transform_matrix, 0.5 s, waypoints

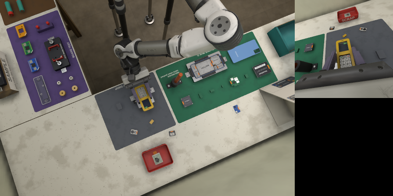R 623 -247 896, 82 -1 -58, -2 -100 -2, 48. Base. Camera 736 -293 1731, -12 7 -99, 41 91 1
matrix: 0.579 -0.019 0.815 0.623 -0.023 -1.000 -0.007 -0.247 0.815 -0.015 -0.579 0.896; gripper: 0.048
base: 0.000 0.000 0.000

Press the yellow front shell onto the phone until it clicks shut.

matrix: 0.579 -0.027 0.815 0.622 -0.029 -1.000 -0.012 -0.247 0.814 -0.016 -0.580 0.889; gripper: 0.038
